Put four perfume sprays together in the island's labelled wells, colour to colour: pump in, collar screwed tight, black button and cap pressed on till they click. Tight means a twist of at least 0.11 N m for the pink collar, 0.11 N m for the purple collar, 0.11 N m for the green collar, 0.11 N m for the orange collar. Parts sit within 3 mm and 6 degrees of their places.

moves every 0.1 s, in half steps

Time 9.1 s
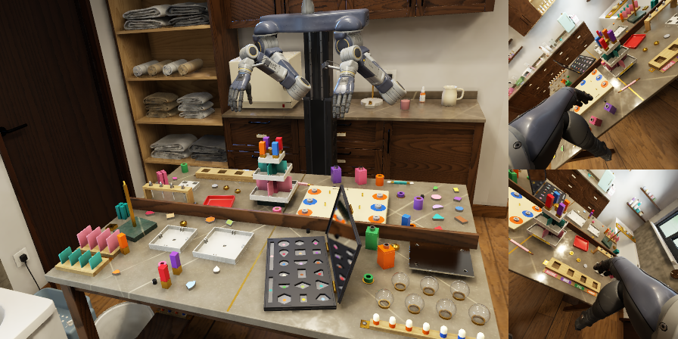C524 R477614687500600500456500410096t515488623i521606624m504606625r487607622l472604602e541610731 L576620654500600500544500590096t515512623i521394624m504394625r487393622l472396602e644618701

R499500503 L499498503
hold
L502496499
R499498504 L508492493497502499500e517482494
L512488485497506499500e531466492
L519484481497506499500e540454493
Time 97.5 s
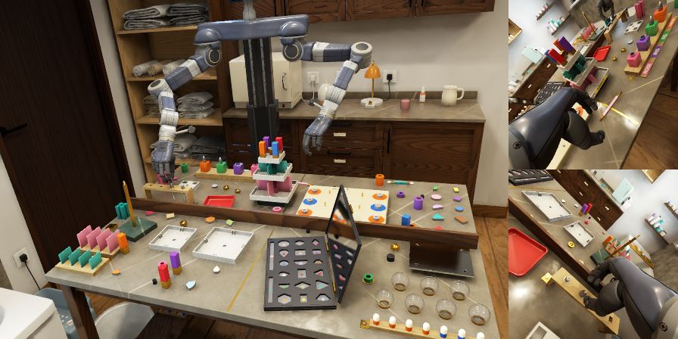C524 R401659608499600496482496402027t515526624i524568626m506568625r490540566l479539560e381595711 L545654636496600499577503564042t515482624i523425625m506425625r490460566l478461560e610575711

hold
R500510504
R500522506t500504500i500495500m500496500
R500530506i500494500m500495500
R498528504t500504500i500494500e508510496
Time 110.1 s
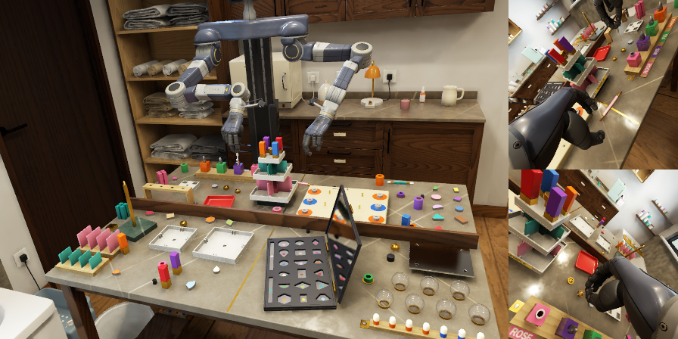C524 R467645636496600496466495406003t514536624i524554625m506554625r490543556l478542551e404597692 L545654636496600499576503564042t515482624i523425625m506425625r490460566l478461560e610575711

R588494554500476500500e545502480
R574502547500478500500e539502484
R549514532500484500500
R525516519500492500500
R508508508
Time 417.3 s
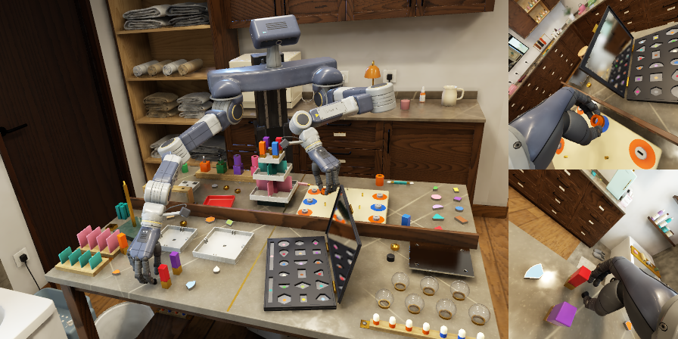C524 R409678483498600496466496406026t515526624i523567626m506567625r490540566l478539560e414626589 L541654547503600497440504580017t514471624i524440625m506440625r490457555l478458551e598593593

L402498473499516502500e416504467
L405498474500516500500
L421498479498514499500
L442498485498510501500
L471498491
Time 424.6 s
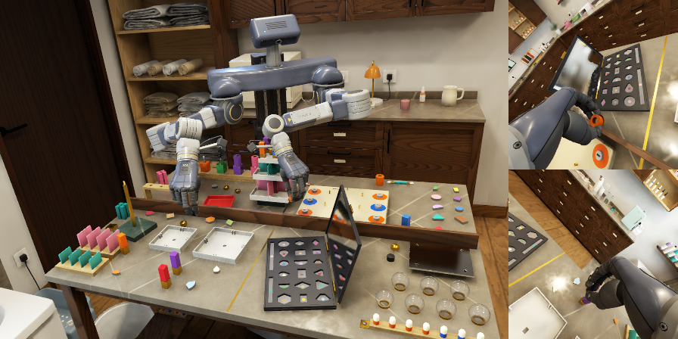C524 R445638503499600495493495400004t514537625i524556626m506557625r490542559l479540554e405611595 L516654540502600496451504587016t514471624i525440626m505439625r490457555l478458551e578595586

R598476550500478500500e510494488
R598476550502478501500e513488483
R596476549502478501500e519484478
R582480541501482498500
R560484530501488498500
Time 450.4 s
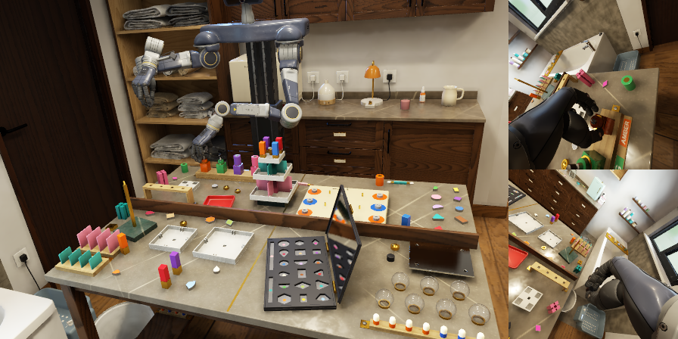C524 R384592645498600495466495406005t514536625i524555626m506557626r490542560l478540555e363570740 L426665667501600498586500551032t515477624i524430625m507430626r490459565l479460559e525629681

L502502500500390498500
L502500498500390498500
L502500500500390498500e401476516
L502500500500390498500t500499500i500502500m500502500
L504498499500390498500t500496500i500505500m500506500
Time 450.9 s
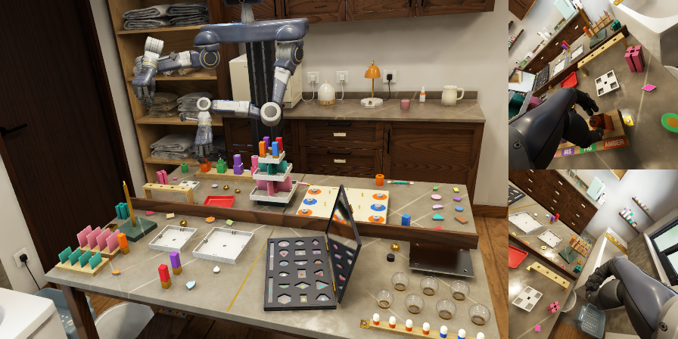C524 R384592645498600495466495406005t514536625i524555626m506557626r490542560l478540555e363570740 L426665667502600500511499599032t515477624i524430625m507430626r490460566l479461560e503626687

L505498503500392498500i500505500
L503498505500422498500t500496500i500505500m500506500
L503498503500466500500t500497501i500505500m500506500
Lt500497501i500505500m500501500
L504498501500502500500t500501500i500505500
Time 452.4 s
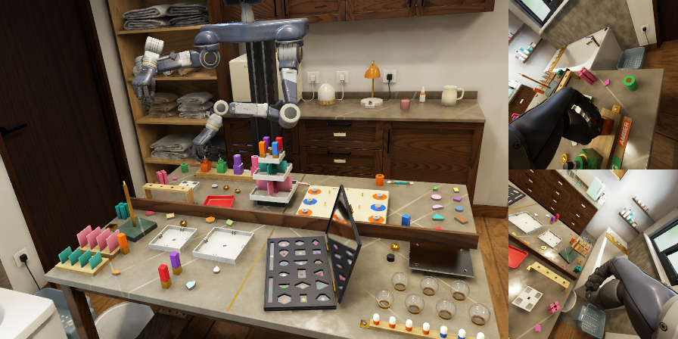C524 R384592646498600495466495406005t514536625i524555626m506557626r490542560l478540555e363570740 L426665668502600497587500549010t517469624i523449624m506437625r490460563l479461557e527628680

L505500497500598500500t498489497m500510496r500500497
L505500495500596500500t498487497i499504499m500511496r500500497l501499498
L503500495502596500500t498486496r500500497l500499498
L503502495502596500500t498485495i499505498m500512495
L503502495500598500500
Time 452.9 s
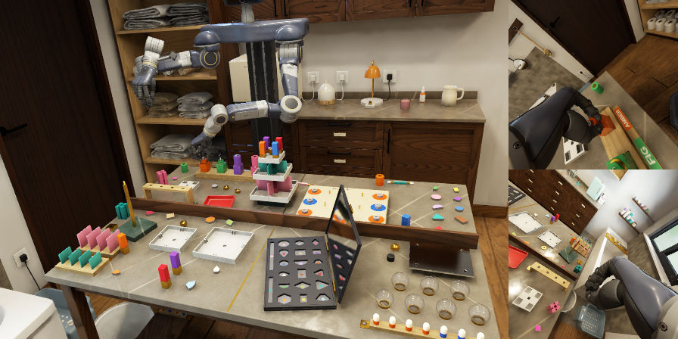C524 R384592646498600495466495406005t514536625i524555626m506557626r490542560l478540555e363570740 L427665668499600497588499452009t517468624i523451624m507439626r491460559l479460553e524616668

L501502496500604500500r499499498l500499498
L499500496500606500500
L497500497500600500500
L497502497500594500500t496484495i499503499r500499499l500499499
L498500500500568500500
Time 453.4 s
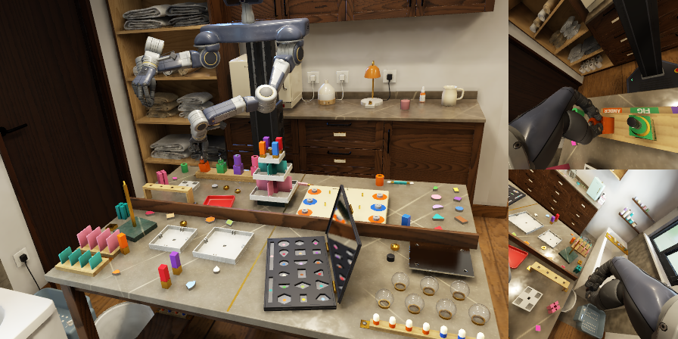C524 R385592645498600495466495406005t514536625i524555626m506557626r490542560l478540555e363570739 L427665667496600499512500401009t518469624i523451624m507439626r490459557l478459551e498602668

L498500502500530500500
L498502502500508500500r500498499
hold
hold
Lt496485495
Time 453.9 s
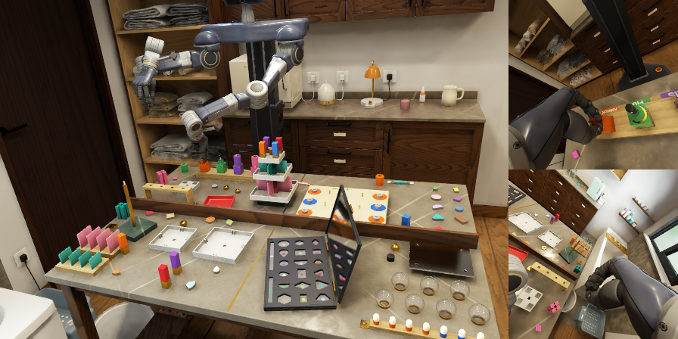C524 R385592646498600495466495406005t514536625i524555626m506557626r490542560l478540555e363570740 L427665667496600500498500400009t517469624i523451624m507439626r490457556l478458551e492599671

L498502502500498500500t498493498i500501499m499505498
Lt500501500i500499500m500499500
Lt500502500i500498500m500498500
L499502504500494500500t500503500i500497500m501497500
L499502504500462500500t500504500i500496500m500497500e543518480
L498502502500426500500t499508500i502485501m500492500r500502502l500501502
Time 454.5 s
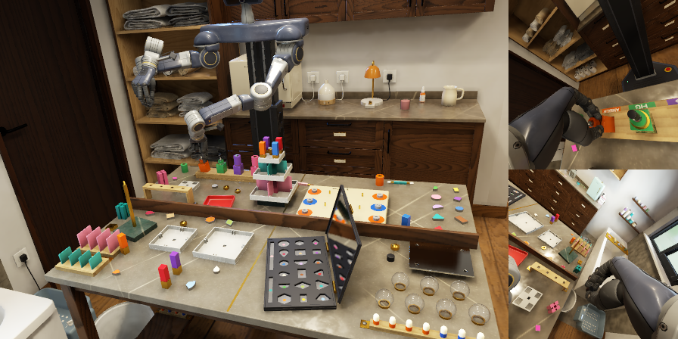C524 R384592646498600495466495406005t514536625i524555626m506557626r490542560l478540555e363570740 L427665667496600499517499401016t517473624i524448624m507435626r490457556l478458551e497601668

L500502502500406500500t498508500i500477501m499494500r500501504l500501503
L500500502502394500500t498503500i500475501r500502507l501503504
L501498504502392500500i498481500r500501506l501502505e599552505
L501496506500396502500i499498500r500500504l500500503e581554523
L501496506500402502500t500499500i500505501r500500502l500500503
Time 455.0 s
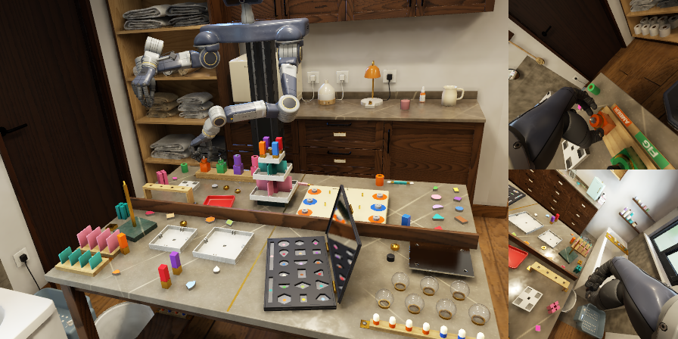C524 R384592645498600496466495406005t514536625i524555626m506557626r490542560l478540555e363570740 L427666667499600496586499449037t515478624i523423624m506430626r490459563l479461557e524616668

L498496502500404502500i501507501r500500502e538550541
L498498502500404502500
L500498500500402500500r500500502l500500502
L500498500500400500500
L500500500500396500500
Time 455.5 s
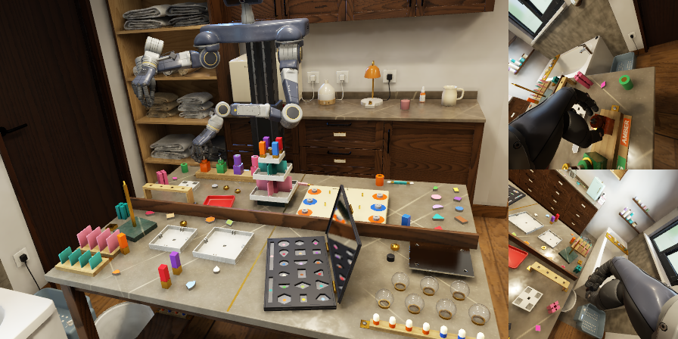C524 R384592645498600495466495406005t514536625i524555626m506557626r490542560l478540555e363570740 L426665667501600497589500546033t515477624i524429625m506430626r490459566l478461559e527629681

L502500500500392498500e439510530
L502500500500390498500
L502500500500390498500
L502500500500390498500e401472514
L502500500500390498500t500497500i500503500m500505499
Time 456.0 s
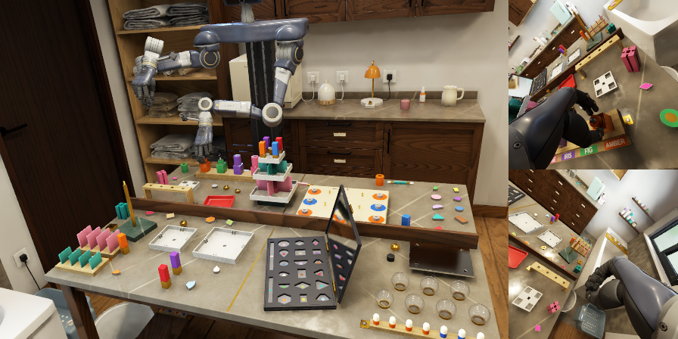C524 R384592645498600495466495406005t514536625i524555626m506557626r490542560l478540555e363570740 L426665667502600500506500600033t515477624i524429625m506430626r490459566l478461560e507628687

L504498501500390498500t500496500i500505500m500506499
L505498503502396498500t500496500m500506500
L503498503502432500500t500496500i500505500m500505500
L503498503500474500500t500496500i500505500m500505500
Lt500496500i500505500m500501500
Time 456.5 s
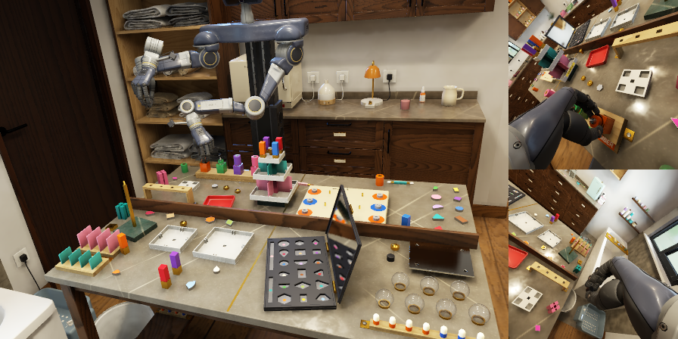C524 R384592646498600495466495406005t514536625i524555626m506557626r490542560l478540555e363569739 L426665667503600502447500585021t515473624i524436625m507437626r490459566l478461560e489620693

L504498501500506500500t500501500i500505500
L502500502500542500500i500505500
L500500502500584500500i500506500e572534472
L503500503500606500500i500506500
L505500503500610500500t500493499i499502499m500504499
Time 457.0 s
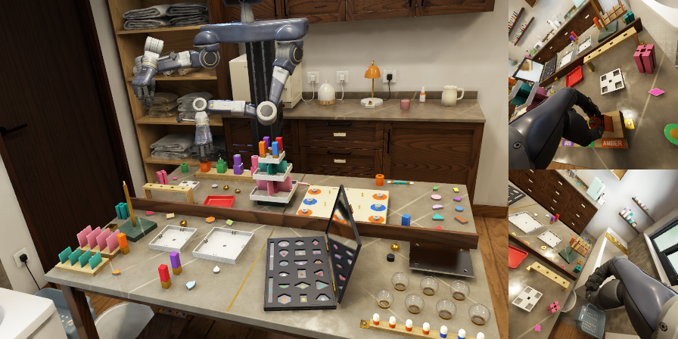C524 R384592646498600495466495406005t514536625i524555626m506557626r490542560l478540555e363569740 L426665667503600501497499600019t516474625i524443626m507436626r490459566l478461560e501626688

L505500503498608500500t500486497i498504498m499506498r500500497l501500498e598530478
L503498503498608502500t501481494i498506496m499509496
L503500503500610500500t500484495l501499497
L503498503500610500500t499485496i499506498m500511496r500500497l501500497e568494475
L504498501500604502500m500511495
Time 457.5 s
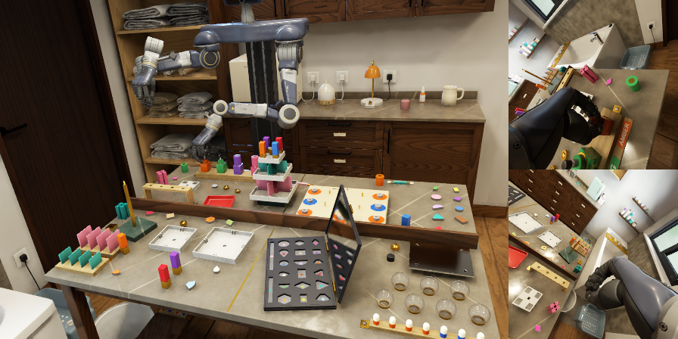C524 R384592645498600495466495406005t514536625i524555626m506557626r490542560l478540555e363570740 L426666668503600497584500554012t517468624i523446624m506437626r490459563l479460557e524630683

L504500499500600502500r500500497l500500498
L504500499500598500500m500512495r500500497l500500498
L505500497502596500500
L505500495502596500500t498486495i499504498r500499497l500499498
L503498495500596500500
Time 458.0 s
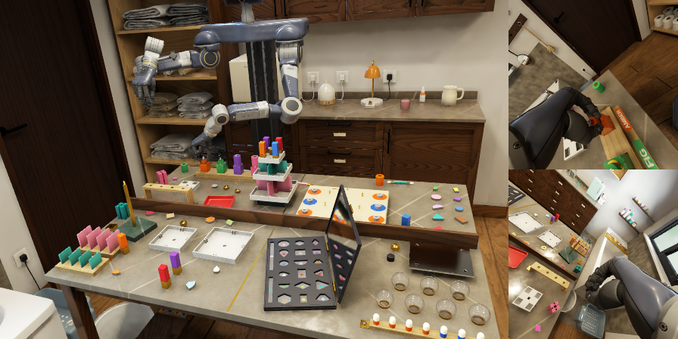C524 R384592646498600495466495406005t514536625i524555626m506557626r490542560l478540555e363570740 L427666668499600496590500457012t517469624i523446624m506438626r490459558l479460553e526620671

L501500496500600500500
L502500498500604500500t497485495r499499498l500499498
L502500498500606500500
L500500498502600500500i500503499
L498500498500590498500
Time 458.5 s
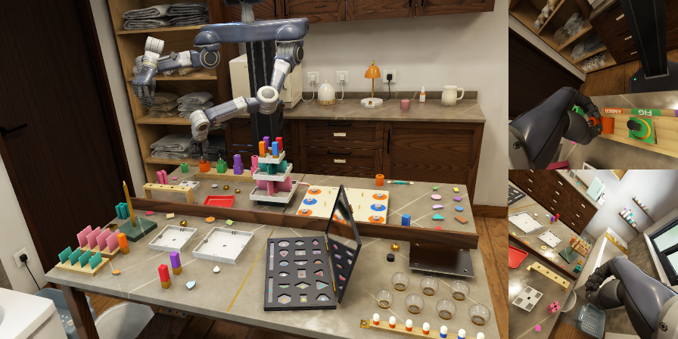C524 R385592646498600495466495406005t514536625i524555626m506557626r490542560l478540555e363570740 L427666667496600499526500403012t516469624i523446624m506438626r490458556l478459551e502605668

L498500500500560500500
L498500502500524500500
L500500502
hold
Lt497487496i499501500m499510496r500499500
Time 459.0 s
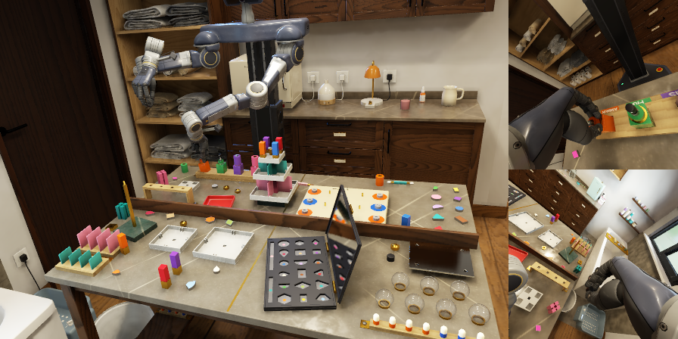C524 R385592645498600495466495406005t514536625i524555626m506557626r490542560l478540555e363570740 L427665667496600500499500400012t516469624i523446624m506437626r490458556l478459551e492600671

Lt499495499i500501500m500504498
Lt500501500i500499500m500499500r500501500
Lt500502500i500498500m500498500r500501500
L498500502500498500500t500503500i500496500m500497500
L501500504500470500500t500504500i500495500m500496500e535514482
L501500504500432500500t499508500i501486501m500494500r500500503l500500502
L503500503500408500500t499506500i501484501r500501503l500501503
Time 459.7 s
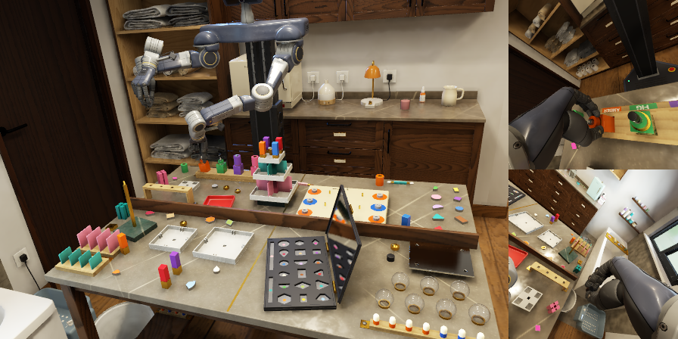C524 R384592646498600495466495406005t514536625i524555626m506557626r490542560l478540555e363570740 L426666667496600499522499402023t516474624i524441623m507432626r490458557l478459551e501604667

L503500503500396500500t499502500i500483502r500501507l501502506
L501496504502392500500i499494501l500501503e601554504
L501494504502396502500i499500500m500500499
L499496504500402502500i500503500r500500502l500500502
L499498504500406502500r500500502
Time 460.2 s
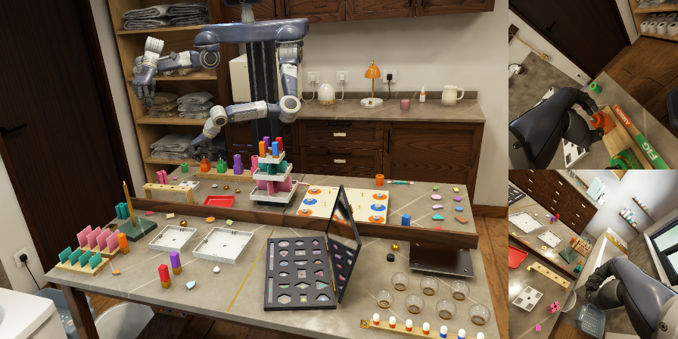C524 R384592646498600495466495406005t514536625i524555626m506557626r490542560l478540555e363570740 L427666667499600496593499462033t516477624i524428625m507429625r490460564l478460556e526618669

L499498504500408502500r500500502
L500496502500408500500i500501500r500500502l500500502
L500498500500406500500
L500500500500400500500l501500501
L502500500500394500500e447518536
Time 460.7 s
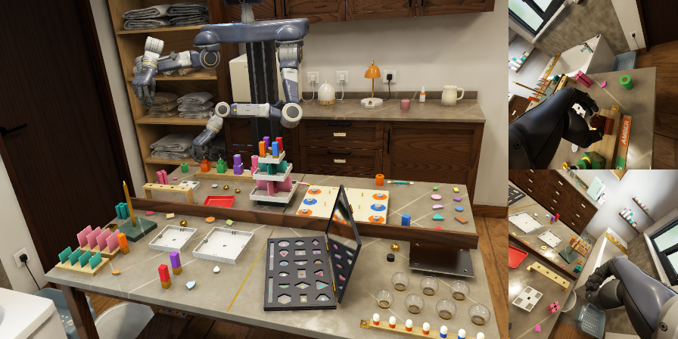C524 R384592645498600495466495406005t514536625i524555626m506557626r490542560l478540555e363570740 L426666667501600497588500548032t516477624i524430625m507429625r490460566l478460559e526629681

L502500500500392498500
L502500498500390498500
L502500498500390498500e403478515
L504500499500390498500
L504498499500390498500
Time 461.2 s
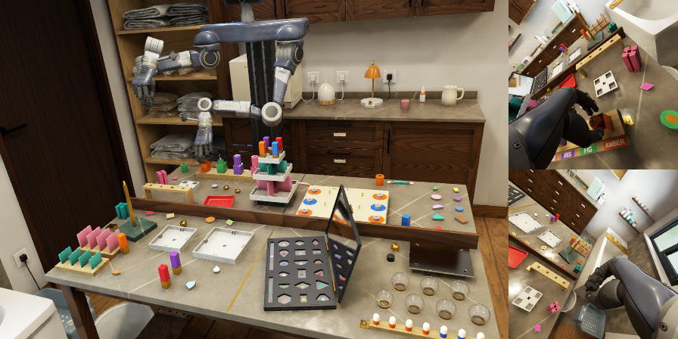C524 R384592645498600495466495406005t514536625i524555626m506557626r490542560l478540555e363570740 L426666667502600500504500600032t516477624i524430625m507429625r490460566l479460559e504626687

L502498502502390498500
L503498503502414500500t499496500i500504500m500504500
L503498505500458500500
Lt500496500i500504500m500504500
Lt500496500i500504500m500505500
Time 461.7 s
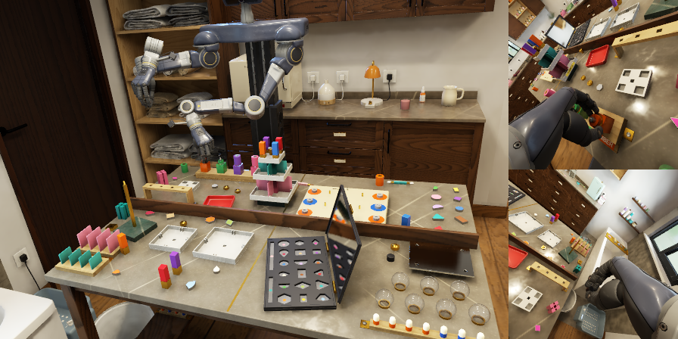C524 R384592646498600495466495406005t514536625i524555626m506557626r490542560l478540555e363569739 L426666667502600502447500585025t515473624i524434625m507433625r490460566l479460559e489619693

Lt500496500i500504500
Li500504500m500505500
L502498502500526500500t500501500i500504500m500499500
L502498502500568500500i500504500e556528473
L504500501498596500500i500505500
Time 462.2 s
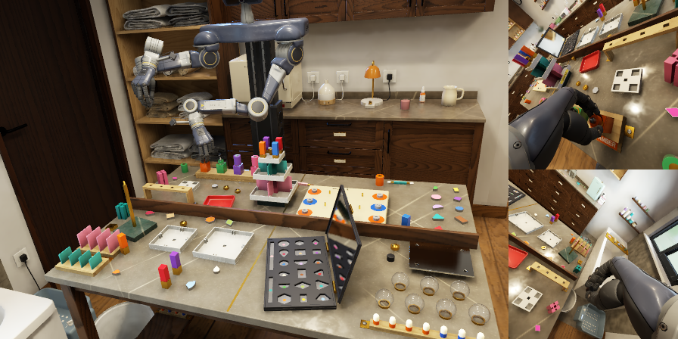C524 R384592646498600495466495406005t514536625i524555626m506557626r490542560l478540555e363570740 L426665667503600502468499595021t515472625i524439625m507434626r490460566l479460559e494622690

L505500503498606500500t500499500i500501500m500501500
L503498503500608500500t500491498i499502499m500505499r500500499e595528475
L503500503500608500500t501483495i498506497m499508497r500500497l500500498
L503500503500606500500t501479494i498508497m499510496
L502498502500606500500t501482494m499511495r500500497l501500497e577500477
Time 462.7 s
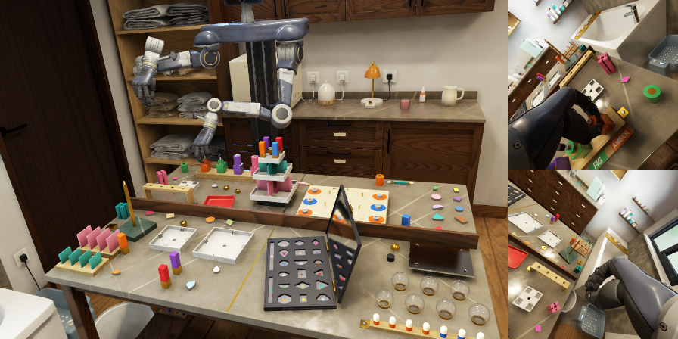C524 R385592645498600495466495406005t514536625i524555626m506557626r490542560l478540555e363570740 L426666667503600498556500583014t516468624i523443624m506435625r490460565l479460558e519630684

L502498502500606502500t500484495r500500497
L504498499500602502500m500512495l501500498
L504500499500596502500t499485495r500500497l500500498e525460447
L503500497500594500500l500500498
L503498495500586500500
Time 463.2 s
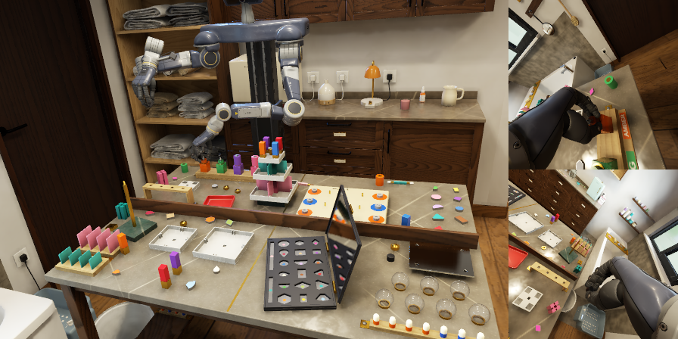C524 R384592645498600495466495406005t514536625i524555626m506557626r490542560l478540555e363570740 L426666668500600496600500502011t517466624i523444624m506436625r490460561l479460555e529622673

L501496496500554502500t498485495r500499497l500499498
hold
hold
L502498500r500499498l500499498
L502498500500504500500
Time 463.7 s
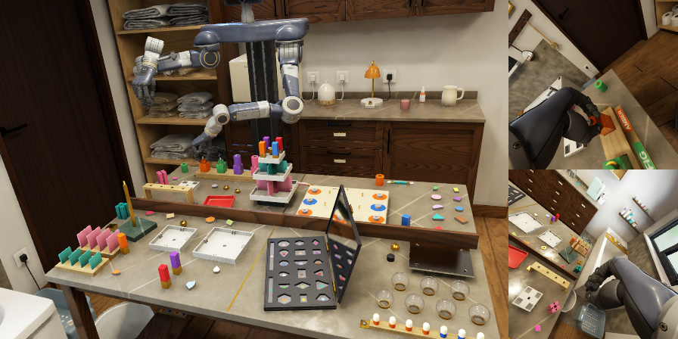C524 R384592646498600495466495406005t514536625i524555626m506557626r490542560l478540555e363570740 L426666668498600496595500470011t517467624i523444624m506436625r490459557l479459552e528619670

L502500500500524500500t496491497i500501500m500508497
L502498500500540500500t496490497i500502500m500509497r499499499
L502498500500530500500t497487496i500503499m500510496r499498499
Lt497485495
Lt498483494m500511495r500499500
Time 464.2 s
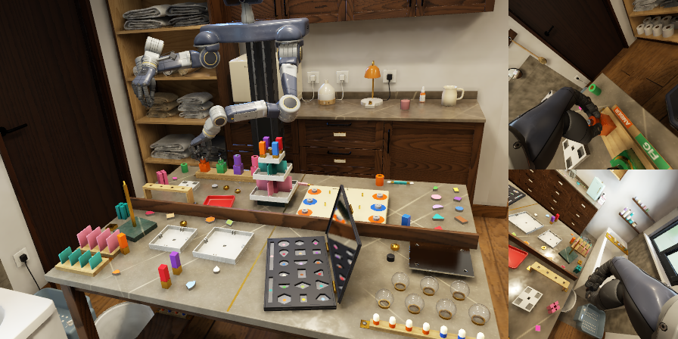C524 R384592645498600495466495406005t514536625i524555626m506557626r490542560l478540555e363570740 L426666667498600497587500451012t516467624i523445624m506436625r490457556l478458551e524616668

hold
L500500500500504500500t498484494
L502500500500524500500t498487496i500501500m499510496
L502500500500540500500t498485495i499502499m499511495
L500500500500530500500i499503499m499512495
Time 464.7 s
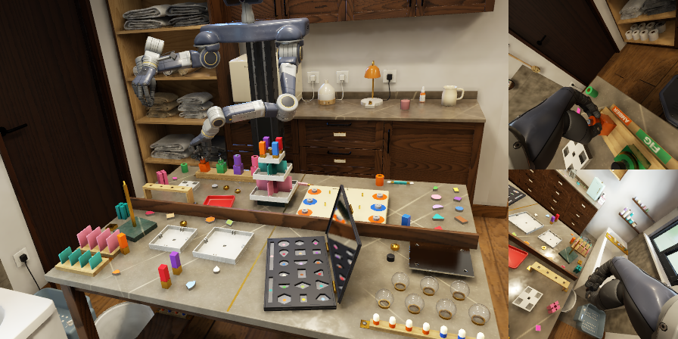C524 R385592646498600495466495406005t514536625i524555626m506557626r490542560l478540555e363570740 L427666667498600497578500438012t516467624i523445624m507436625r490457556l478458551e521614667

hold
hold
L502500502500534500500
L502500500500560500500
L500498500500544500500
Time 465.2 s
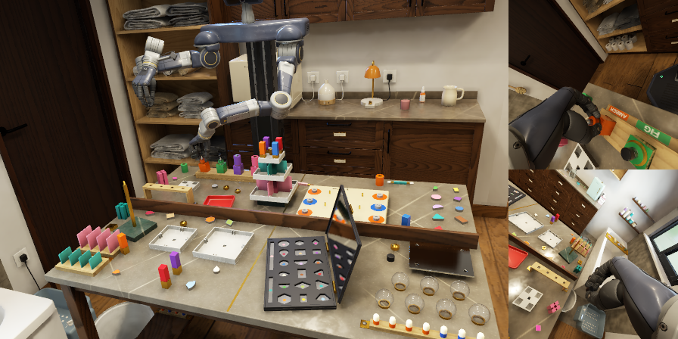C524 R385592646498600495466495406005t514536625i524555626m506557626r490542560l478540555e363570740 L427666667497600498563500422012t515467624i523445624m507436625r490457556l478458551e514611666

L500498502500518500500
hold
L501500504500500502500
hold
L500500502500506500500
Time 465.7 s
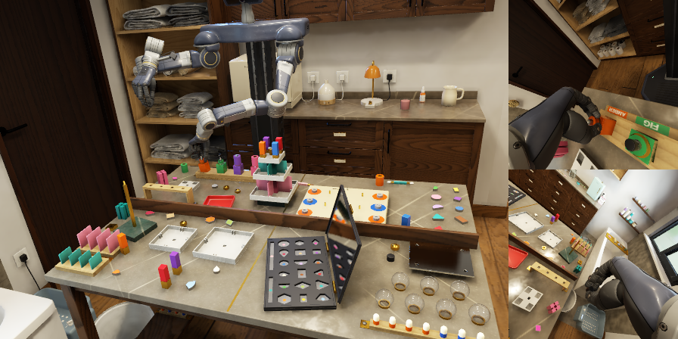C524 R385592645498600495466495406005t514536625i524555626m506557626r490542560l478540555e363570740 L427665667496600498552500415012t515467624i523445624m507436625r490457556l478458551e512610666

L500500502500532500500e461474498
L500500502498556500500
L500500502500544500500
hold
hold
